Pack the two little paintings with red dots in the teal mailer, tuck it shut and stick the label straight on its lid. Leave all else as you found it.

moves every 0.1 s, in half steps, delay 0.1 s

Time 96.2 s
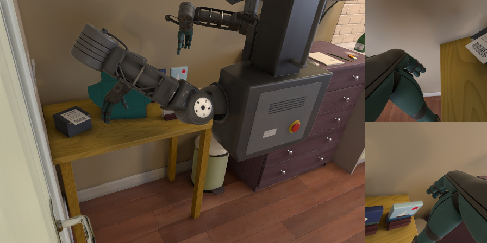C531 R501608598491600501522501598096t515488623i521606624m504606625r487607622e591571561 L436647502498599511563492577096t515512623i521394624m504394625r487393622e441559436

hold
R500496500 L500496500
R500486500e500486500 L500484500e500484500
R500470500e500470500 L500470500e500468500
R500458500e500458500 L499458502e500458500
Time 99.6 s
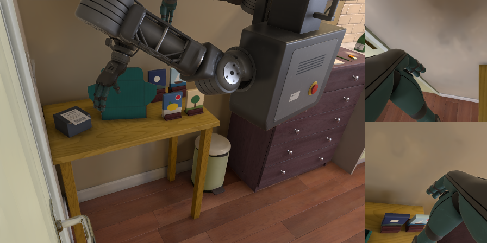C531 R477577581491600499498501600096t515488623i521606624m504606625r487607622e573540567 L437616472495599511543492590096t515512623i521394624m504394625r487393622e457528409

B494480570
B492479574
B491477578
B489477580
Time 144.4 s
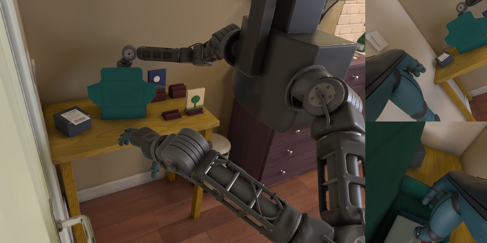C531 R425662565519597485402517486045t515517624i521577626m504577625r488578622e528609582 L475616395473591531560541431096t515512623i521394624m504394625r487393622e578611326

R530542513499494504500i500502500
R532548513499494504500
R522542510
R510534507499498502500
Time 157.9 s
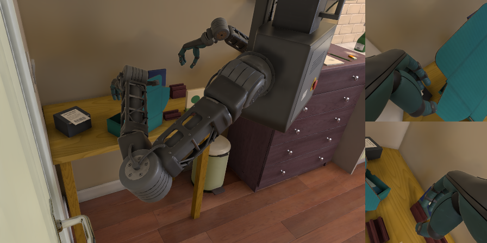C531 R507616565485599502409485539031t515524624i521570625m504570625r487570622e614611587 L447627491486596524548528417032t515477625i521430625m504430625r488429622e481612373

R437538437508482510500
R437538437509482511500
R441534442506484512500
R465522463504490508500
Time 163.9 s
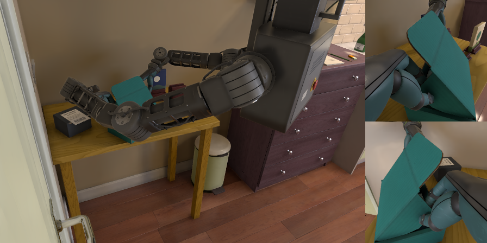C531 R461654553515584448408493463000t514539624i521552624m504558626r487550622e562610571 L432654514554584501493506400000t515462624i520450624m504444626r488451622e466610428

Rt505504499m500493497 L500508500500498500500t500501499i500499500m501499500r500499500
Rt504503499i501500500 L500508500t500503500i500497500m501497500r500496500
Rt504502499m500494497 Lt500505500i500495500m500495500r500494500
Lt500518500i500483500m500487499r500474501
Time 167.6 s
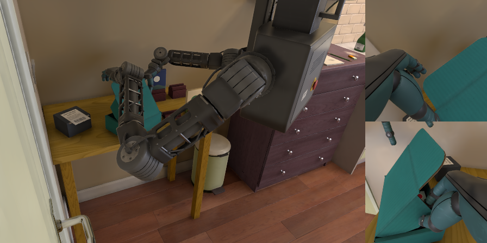C531 R461654554515584448407493463003t514537624i520553624m504556626r487550622e563610571 L434627521474590535554544428095t515508624i521398625m504398625r487397622e475622401

L553526571502484504500
L548526565503486502500
L528530541502492501500
L509532516
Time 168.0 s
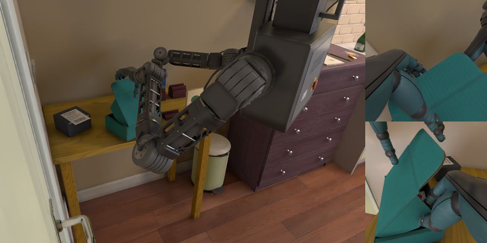C531 R461654554515584448407493463003t514537624i520553624m504556626r487550622e563610571 L446632536468588534561547436095t515508624i521398625m504398625r487397622e483632418

L499522502
hold
hold
Li501503501
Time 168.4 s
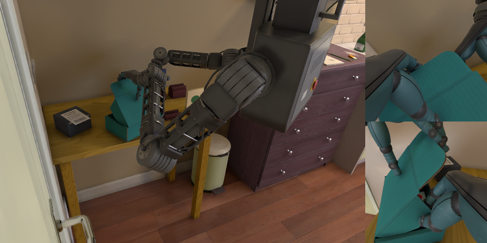C531 R461654554515584448407493463003t514537624i520553624m504556626r487550622e563610571 L446637538467588534562547437096t515508624i521396624m504398625r487397622e485633419

Rm500497499
Rt501500500m500499500 L501506498i501504502
R503504502501502498500t500499500i500501500m500501500r500501500 L499508497
R503500507503510499500t500496500i500504500m500503499r500504500 L499508497i500506502
R500492514502518501500t500499500i500501500m500500499r500501500 L502510497
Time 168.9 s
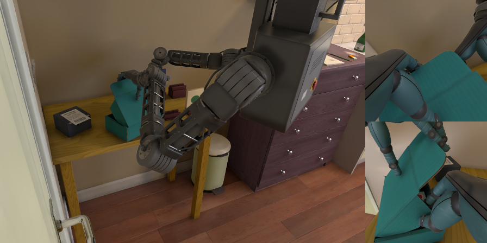C531 R461654554515584448407494463004t514537624i520554624m505557627r487550622e563610571 L446637538467588534562548437096t515508624i521395624m504398625r487397622e485633419

R491474528505520503500t500498500i500502500m500501499r500502500 Li501506502
R480458535508518506500t500494500i500506500m500506499r500508500 Li501506502
R488462531515516513500t501482500i500520500m500514499r500526501 L501506498
R508478520522514518500t501471500i500526501m500526500r500530500e551500535 Li500506502
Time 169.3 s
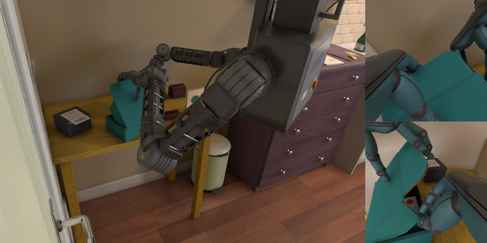C531 R458648559506586450403492475010t514533624i520557624m505560625r487554622e566609574 L446637538467588534562547437096t515508624i521397625m504398625r487397622e485633419

R524492514525512520500t501464500i500537501m500530501r501535500
R528498512526512523500t500469498i500532499m500532500r501527500
R529500508527512524500t500481498m500522499r500520499
R530502506527512524500r500511499
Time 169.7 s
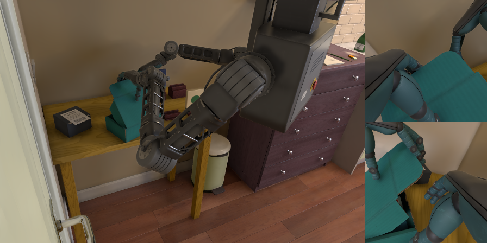C531 R460645564488593466403481483085t515496625i521598626m504594626r488595623e579610581 L445637538467588534562547437096t515508624i521398625m504398625r487397622e485634419

R528500505526512523500r500507499
R529500503524514522500
R529500493520520516500
R531498483515524513500
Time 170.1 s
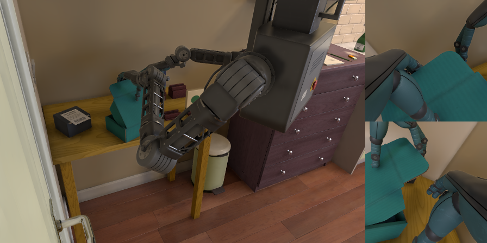C531 R465645566469594487406468488096t515488623i521605624m504606625r488607622e593612584 L445637538467588534562547437096t515508624i521397625m504398625r487397622e485633419

R532496471510528510500
R532496464505534506500 Li501506501
R533492460502538504500
R533492460501540503500
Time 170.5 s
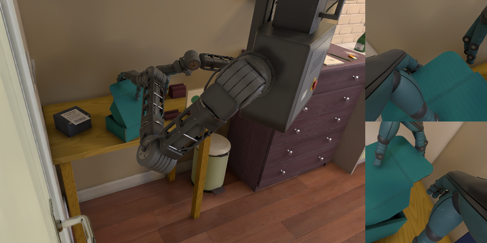C531 R472644561461592502408461504096t515488623i521605624m504606625r488607622e602620580 L445637538467588534562547437095t515508624i521398626m504398625r487397622e485634419

R533492460501540503500 Li500503501
R531494458503538502500
R531494458503538502500 Li500502501
R529494462501536503500e486534454
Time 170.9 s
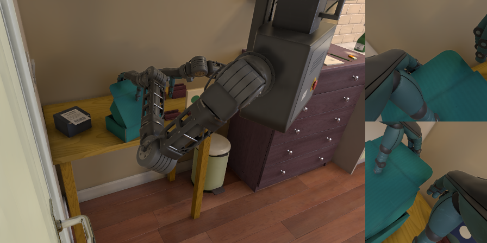C531 R479643553462591514414459531096t515488623i521605624m504606625r488607622e603631570 L446637538467588534562547437095t515508624i521399625m504398625r487397622e485634419

R519496476501522503500
R507500493503508499500
R502500501501502498500
hold
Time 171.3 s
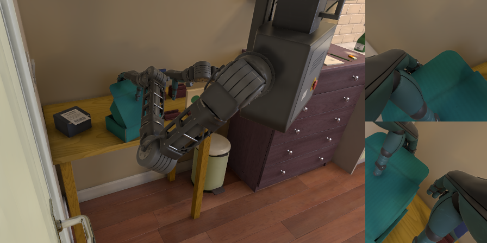C531 R483642548463591521421458545096t515488623i521605624m504606625r488607622e601636563 L446637538467588534562547437096t515508624i521398625m504398625r487397622e485633419

R499502494501500503500 Li500504501
R490512479503506514500 L505506503498508499500
R483524461505514525500 L505506506498512499500
R478528451507516532500 L503508502500510500500
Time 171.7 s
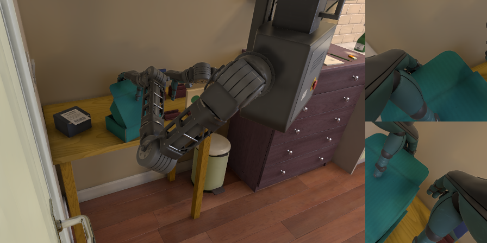C531 R482642547460589523424454546096t515488623i521605624m504606625r488607622e601638561 L446637539468588535561547436095t515508624i521398625m504398625r487397622e484633418

R478528451508518535500 L502510501
R479528454508518535500e488526440 L501510503
R477528452509516533500e480520445 L502510504497502501500i501503501
R476528454509516533500e474518443
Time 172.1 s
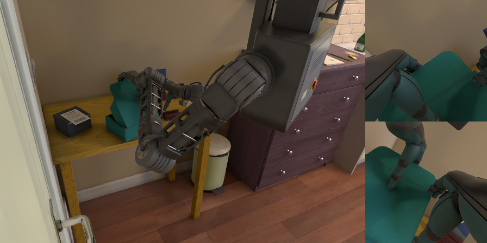C531 R476648536443575533445435552096t515488623i521605624m504606625r488607622e599645548 L446638539469588536558547434096t515509624i520399625m504398625r487397622e484633418

R476528454506518533500e467514443 Li502502501e494496498
R477528460506516531500 L503508499
R474526470505512525500
R473524493503506514500 Lt499498500i502505501
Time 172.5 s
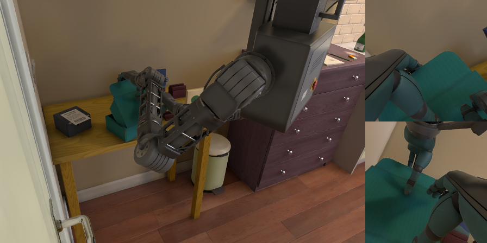C531 R470653527432558545469422554096t515488623i521605624m504606625r488607622e593648536 L445638539469588536558547434096t516510624i520396625m504398625r487397622e483632418

R474522513498502503500 L503510502t499499500i502504501m500499500r500499500
R484514516 L493520510t498499500i502504501
R495506507497500498500 L481530516t499500500m500498500r500499500
R499502502495500497500 L475536522497502498500i502502501m500499500
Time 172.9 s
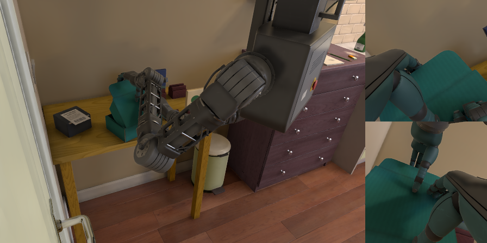C531 R464657528430554547475420555096t515488623i521605624m504606625r488607622e587647533 L444639540469588536558547434096t515510624i521398625m504397625r487396622e483632419

L474536523492500494500t499499500i501503501
L483530515485500490500
L493522503480500484500t499497500m500499500r500499500
L504518491478502480500i499502500
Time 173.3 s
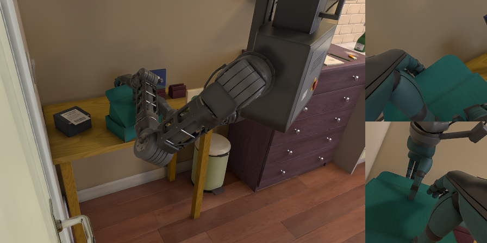C531 R464657528431556546474422556096t515488623i521605624m504606625r488607622e587647533 L440645544474592530560539431096t515512623i523399626m504396625r487396622e481630425

L514518483476502478500t499496501i499504501m500501500r500501500
L520518478473502479500t500497501i499508502m500501500r500501500
L523520474470502477500t500500501i499513504
R503502499 L528522471471502475500i499518505
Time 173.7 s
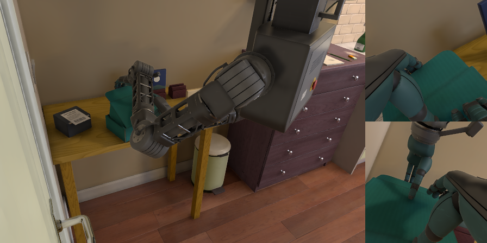C531 R464657528431556546474422556096t515486622i521605624m504606625r488607622e587647533 L442647542488598514564518426096t514507624i522390622m504396625r487396622e478626429

Rt501505502 L531524466476502478500t501503500i499519506r500499500
Rt502507503 L533528460481502485500i499518505
R495504507500502500500t502509503 L534530458487502491500t501500500i499518504r500501500e500506476
R494508513491502496500t503510504m498499501 L529520472489502492500r500501500
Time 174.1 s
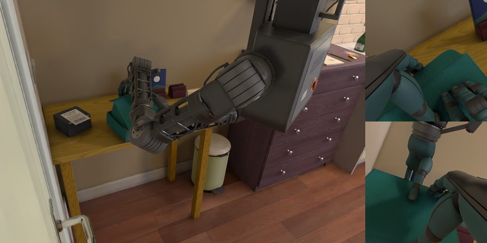C531 R465657527431556545473422556096t514482621i521605624m506607624r488607622e588647532 L448651536503600497565496424096t515510624i521394624m504397625r487396622e478625431

R491512516481500492500t503508503m497494502 L518510488490500490500t500498500i500505501r500504500
R492514519475500487500t503506502m497491503r500499500 L509504501490500490500m500502500r500501500
R491516520470500487500m496489503 L503502507488500489500t500498501i500497500m500501500r500504500
R491520520467500484500m496488504 L503506507490500490500t500495501i500502500m500501500r500505500
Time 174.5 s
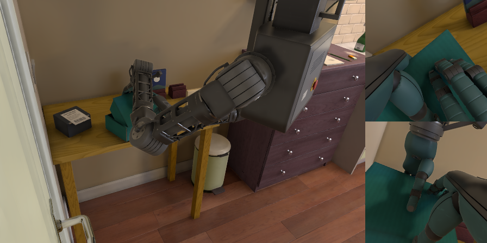C531 R464657528433563540471429563096t514489623i521605624m507614623r488609621e588647532 L452655532509599488565485425094t515508624i520401626m504397625r487398622e478625431

R491524523468502483500t504504501m495486504r499497501 L501510506495502494500t500494500i501500500m500505500
R490528522468502483500m495485504 L495510507499502497500r500503500
R491532520468500483500t505504501m494484504r499497501 L492504511501502498500t499497500m500505500r500504500
R495532518474500485500t507504502m494483505 L490498515t499497500m500505500r500504500
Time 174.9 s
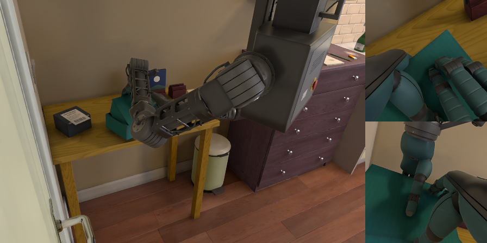C531 R463657530438573529466442574096t512488623i521605624m508613623r488608621e588648530 L451658534517597480564474427089t516502624i520394624m504401625r487403622e478623438

R494530515480500486500m494482505r498496501 L483492517t500493501i500508502m500502500r500501500
Rt507503501m493480505 L477490518513502509500t501476501i500512503m500504500r500501500
Rm493479504 L478488521515502513500t503461498i499518503m500508500r500503500
Rm493477504r498496502 L484490516512500511500t506458498m500509500r500502500
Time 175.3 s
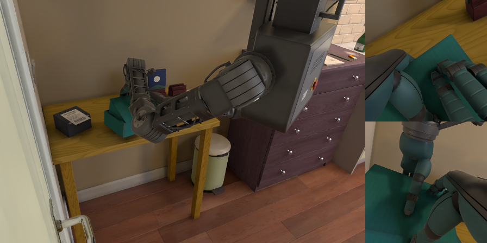C531 R462658531441578523463449578096t518491624i521605624m507613624r488608621e587647530 L449659536517596480563474427088t512505624i521400626m504404626r488406622e478621441

Rt497497499m493476503 Lt508459498i499511502r500503500
Rt496496499m494476503r498496502 L495490507t509470499i499505501r500503500
R504526505 Lt509478500i499501500m499502500r500502500
Rm496478502r499496501 Lt509484500i499498499m499500499r500499500
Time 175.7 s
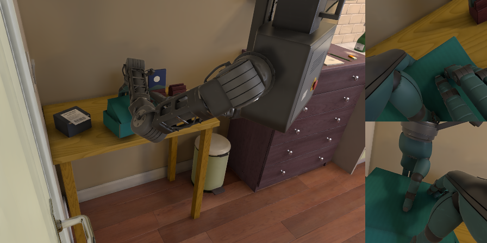C531 R462658531442578522463450578096t517489623i521605624m504608625r487607622e586647530 L447659538515597482563476426076t512498625i521407627m505409626r488408622e478621442

Rt499500500m496480502 Lt509491501i500495499m499498500
Rt499500500r501500500 Lt505495501i500495499
Rm498487501r501503499 Lt497497500i501505500m501504500
Rm498490501 Lt496496499r500501500
